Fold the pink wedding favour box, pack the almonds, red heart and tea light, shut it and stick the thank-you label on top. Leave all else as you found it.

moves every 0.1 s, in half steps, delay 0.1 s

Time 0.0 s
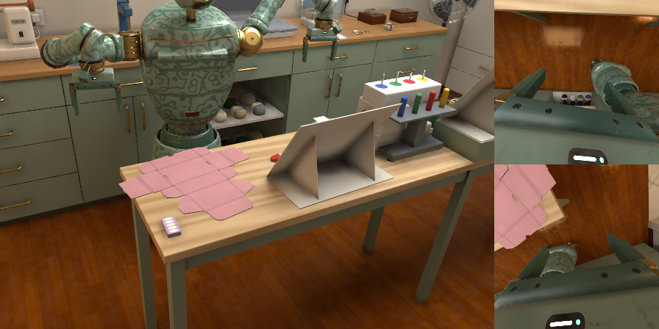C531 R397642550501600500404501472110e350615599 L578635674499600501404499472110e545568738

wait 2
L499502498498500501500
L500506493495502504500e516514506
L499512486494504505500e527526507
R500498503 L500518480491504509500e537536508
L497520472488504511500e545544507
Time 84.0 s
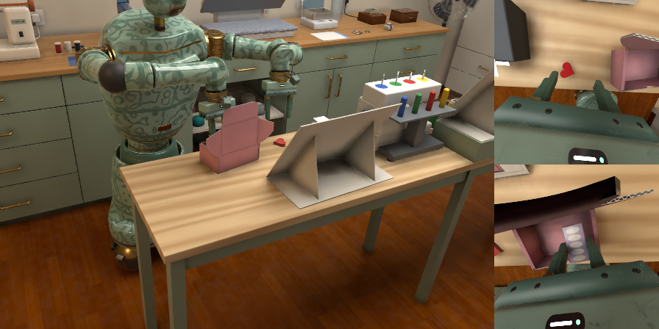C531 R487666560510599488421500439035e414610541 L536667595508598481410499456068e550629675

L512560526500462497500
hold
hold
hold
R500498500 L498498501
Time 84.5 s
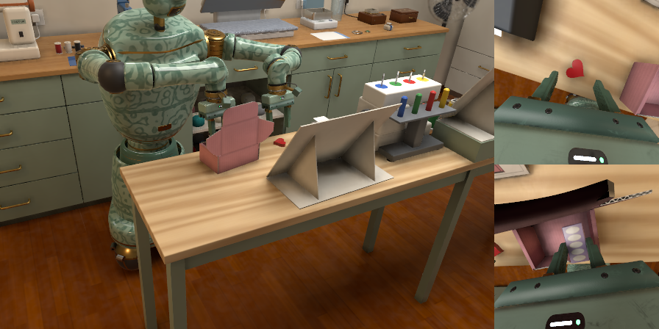C531 R487666560510599488421500439035e414610541 L537675599512598483419500442068e550632678

hold
R504514499 L498516501500500500497
R513540501500498500500 L500548503500498500500
R516564501 L500564503
R508576501500498500500e512552499 L500554503
R501568502e505550496 L498532501500500500495
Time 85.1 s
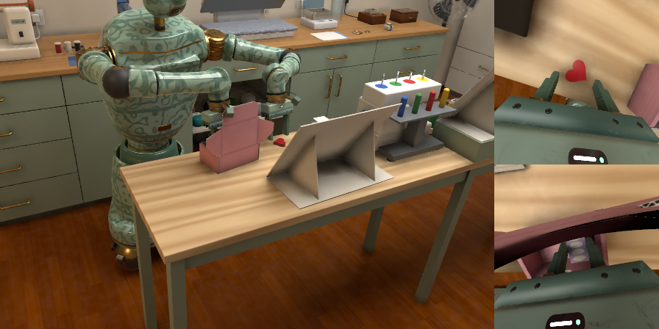C531 R489678560509599488422500438035e417617541 L537686599512598484419500441065e550637679

R498548501 L498512501
R498526501 L498502501500500500480
hold
hold
hold
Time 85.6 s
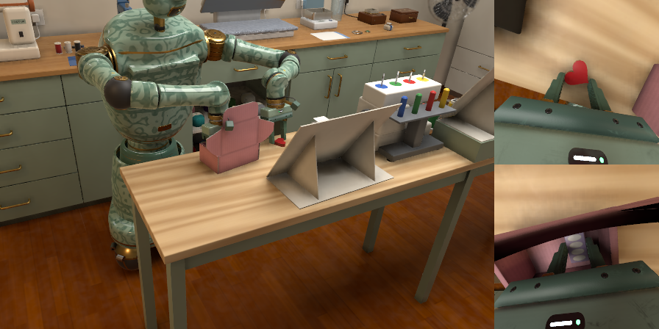C531 R489684560510599488422501438035e417622541 L537688599512598484419500441044e549638679

R497500500501500502510
R497500500501500502509
hold
R500500500
R501482502 L500478500
R501450502 L498440501
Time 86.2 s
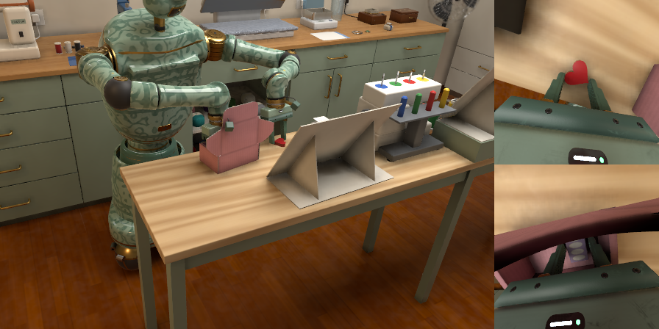C531 R489685560509599489422500438044e417622541 L537688599512598484419500441044e550638679

R496418501 L486420491497500500500
R490406500502502499500 L466432470496500498500
R467418492506510498496 L448452451496498495500
R433448482514520495500 L437464440496498495500e488484422
R412470467523534494500 L432468436495498496500
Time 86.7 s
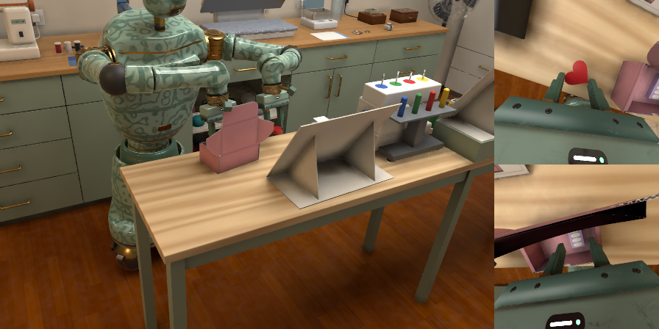C531 R485665559510599491419503442040e408611538 L529672592514597482420501440044e549630666

R411484451531554492500e388532457 L430472434493498497500
R417488439537568493497e385544464 L430480434493498497500
R421490431540576494500 L429490433495500496500
R423490430540578494492 L428494434495500496500
R423490430540578494500 L428492434495500496500
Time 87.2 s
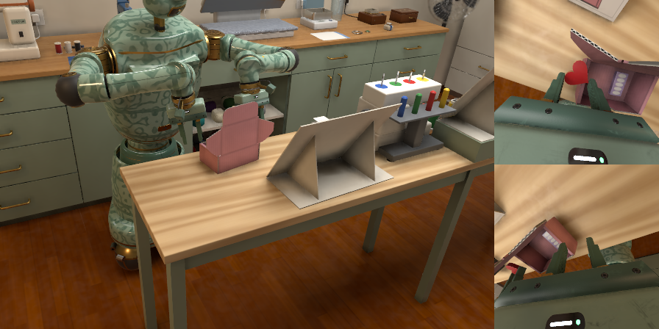C531 R463661544519597513402520497029e378620530 L511667574517596478420500439044e541625644

R439486443545578497500 L444494449
R468478459552582504500 L471498474497500500500
R494472475560582508500
R507468485563582512500
R509466489564582510500
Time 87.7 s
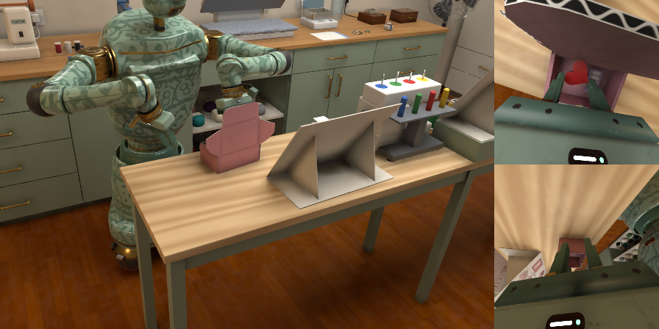C531 R453656532536586537427500569029e366627531 L502667566519595475421500439044e536624636

R509466489565582512500
R511468487568582513500
R511468487569578514500
R509470489576568519500
R509474489583556526500
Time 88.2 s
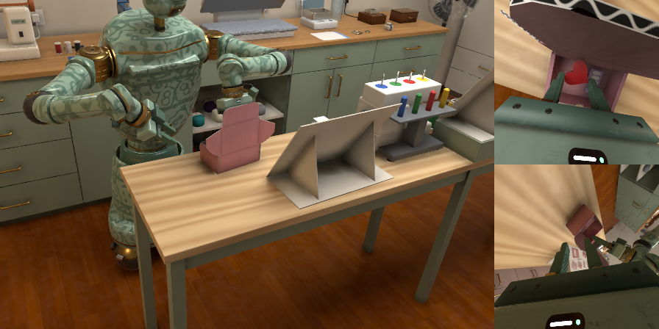C531 R456647529559564550491443582029e361634532 L502667566519595475421500439044e536624636

R510478490590550529500
R510478490591548528500
R509476491591548528500
R509476491591544531500
R509482491590536536500
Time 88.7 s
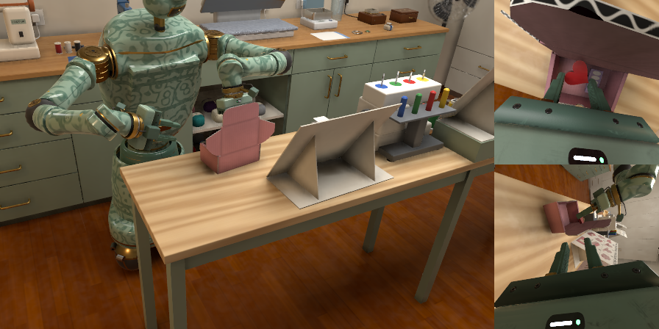C531 R458641526570536561533407518029e362639532 L502667566519595476421500439044e536624636

R507486493593526544500
R505488494594518548507
R505490494594514548500e509500499
R505490494594514548514e501502502
R504490495594514548500
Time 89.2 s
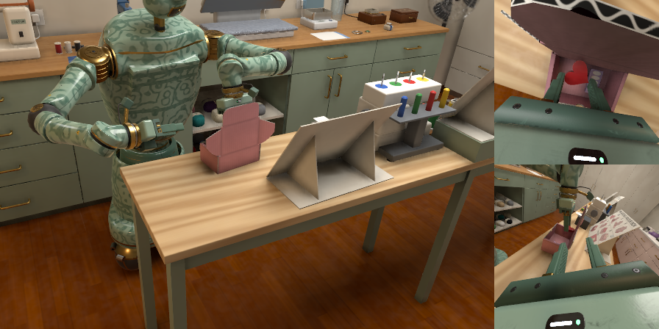C531 R460638523575510565562455435049e363642533 L502667566519595476421500439044e536624637

R503494498574512538500
R502496499537506520500
hold
hold
hold
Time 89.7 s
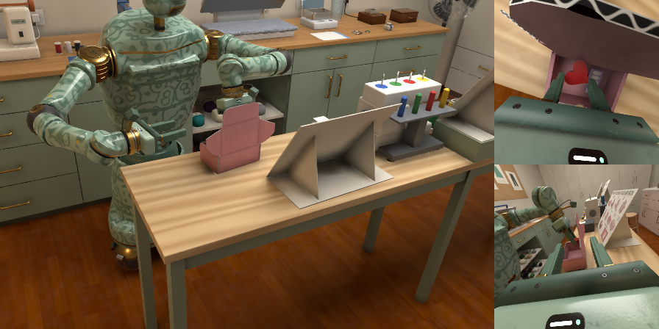C531 R461636522578500562562500422050e362643533 L502667566519595476421500439044e536624637

hold
hold
L501496502
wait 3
L500532503500502500500
L501568504500506500500e503558508
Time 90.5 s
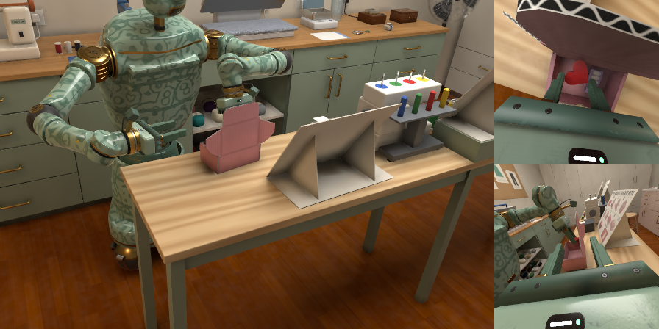C531 R461636522578501562562500422050e362643533 L502667566519595475421500439044e536625637

L502582503e501570509
L501574502
L500554503
L500536503
L498516501
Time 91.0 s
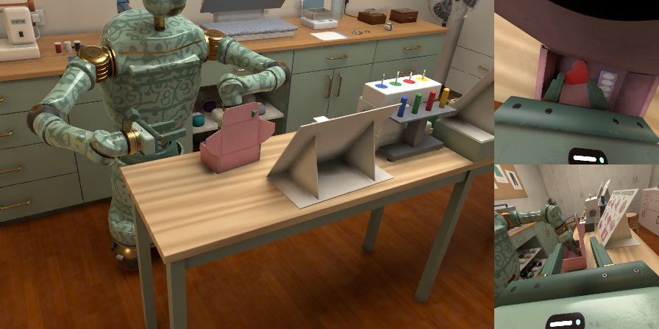C531 R461636522578501562562500422050e362643533 L502685566518595475419500441044e536639639

L498504501500500500510
L498498501500500500507
L500498500
hold
L498494501
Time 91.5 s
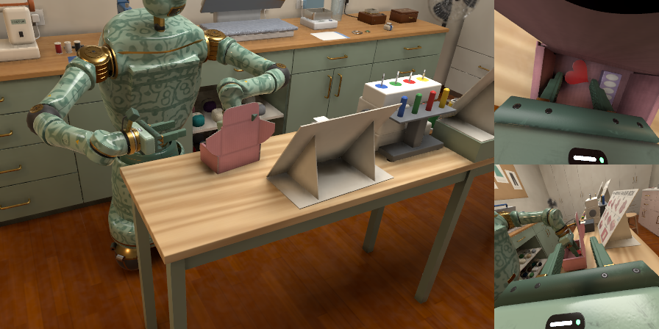C531 R461636522578501562562500422050e362643533 L502686566518595475419500441051e536639639

L498466501
L500434503
L502412506
L506410515
L522438548503500500500
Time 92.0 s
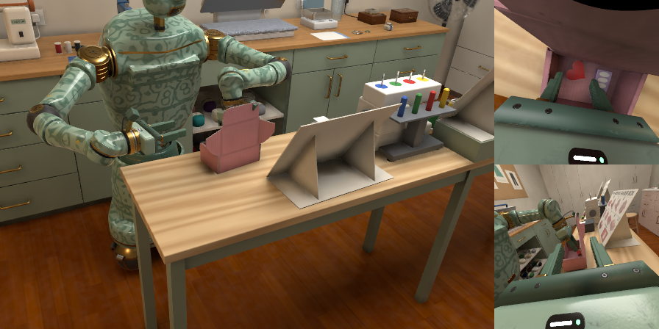C531 R461636522578500562562500422050e362643533 L502672567518595475419500441051e537627639

L538472581505500504500e541484571
L552490596e547500592
L556492595504498502500e541500598
L561492594
L565494591503498500506
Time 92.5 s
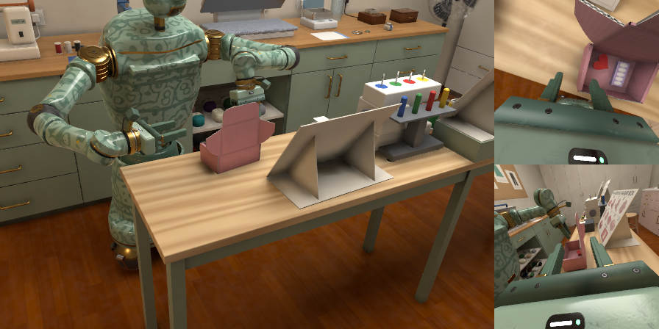C531 R461636522578500562562500422050e362643533 L514665588516596477419500441051e548625662

L570494590
L569494589
L569492589500498500500
L570494587500496500504
L577498580
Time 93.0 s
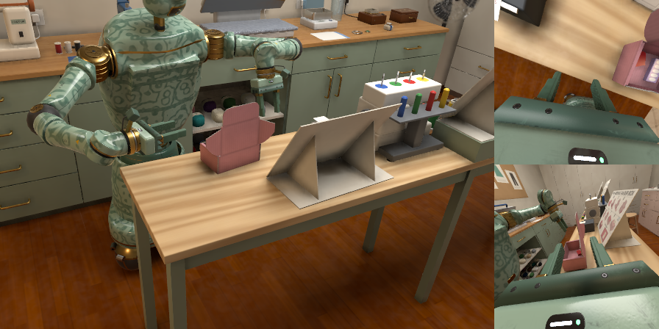C531 R461636522578501562562500422050e362643533 L532663610516596477420499440062e550625692

L585500567
L591504558500500497500
L595506553
L597506553
L597506553499498498500
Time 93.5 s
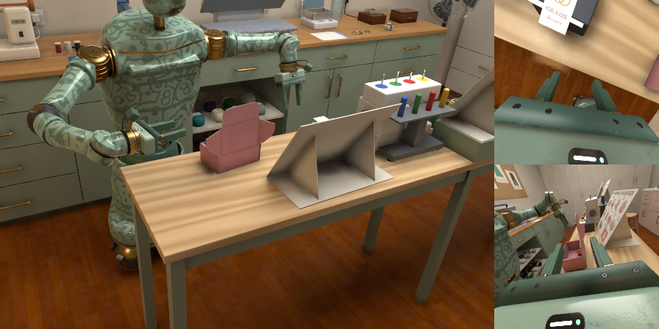C531 R461636522578501562562500422050e362643533 L556664627517596477420500439061e544626712

L596504551
L596504551498500497500
L596506551
L597506549498500497500
L598508540
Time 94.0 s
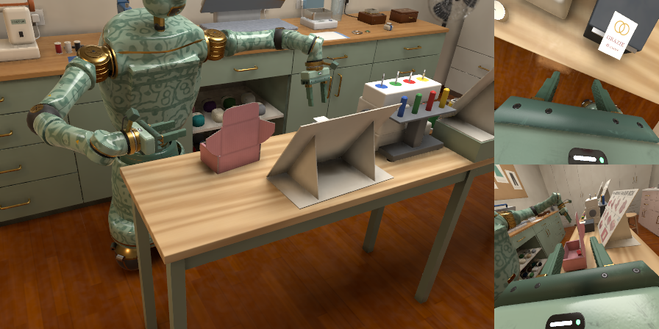C531 R461636522578501562562500422050e362643533 L579666639518596476421499439061e541625719

L601510531
L604516518502502499500
L606518510
L607518504
L603518502502502499500
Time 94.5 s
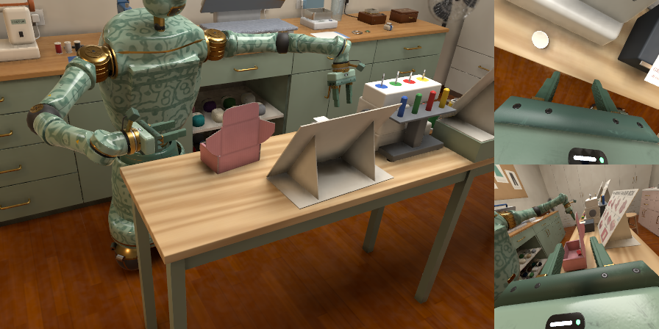C531 R461636522578501562562500422050e362643533 L609670646517596476420499440061e547629706

L577514501
L552510500
L540504501
L539504499499500498500
L542504500
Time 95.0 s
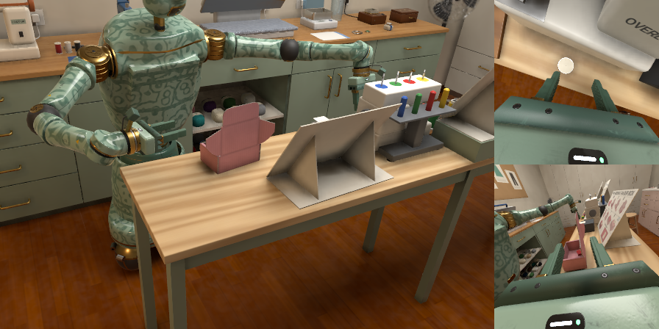C531 R461636522578501562562500422050e362643533 L625673648517596476419499441061e550629690

L528506497
hold
hold
L500498500502500499500
hold
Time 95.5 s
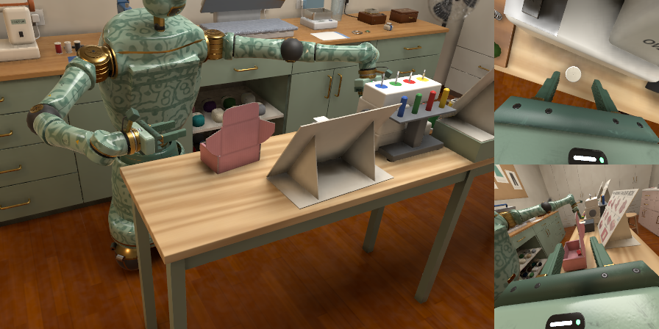C531 R461636522578501562562500422050e362643533 L631675648517596476419500441061e550624674

hold
L507528503494490495496
L511558505489480491500
L507562507491484494500
L501542502495492496500
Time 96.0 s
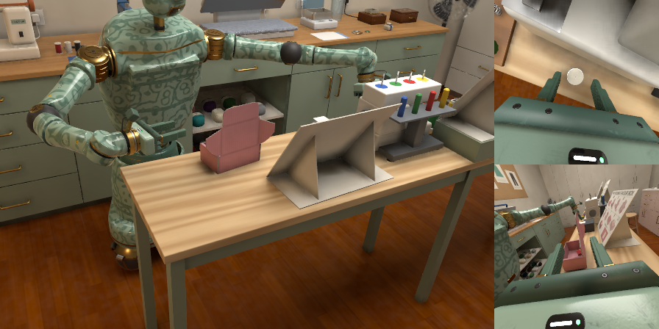C531 R461637522578501562562500422050e362643533 L632681648522594475423500436057e550631683

L499520498
hold
hold
L498498501500500500496
hold
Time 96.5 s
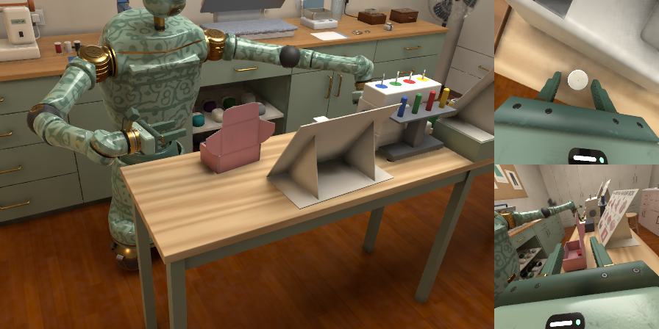C531 R461636522578501562562500422050e362643533 L632687648524593473426500433057e550634686

hold
hold
L500498500500500500480
hold
L500500500
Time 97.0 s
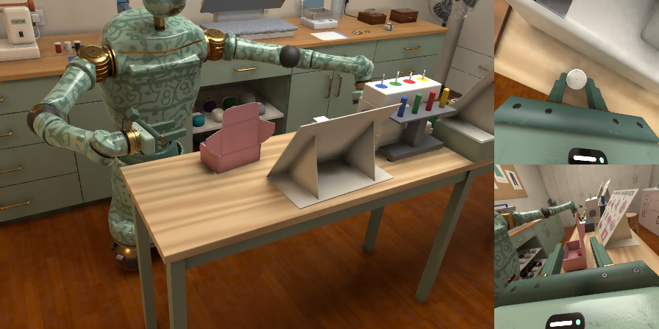C531 R461636522578501562562500422050e362643533 L632687648524593474426500433036e550634685

hold
L497494500
L488462501
L476432500
L448432500501500502500
L423456496502500503500
